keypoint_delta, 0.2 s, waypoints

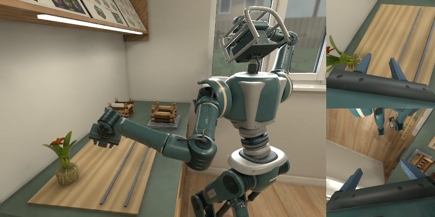R 445 92 1157, 0 100 0, -89 0 -45, 110. L -256 387 659, -37 73 57, 92 37 12, 52. Base. Camera 550, -1 34 94, 100 2 0

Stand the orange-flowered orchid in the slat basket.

R500500500 L480516443489471532490489501
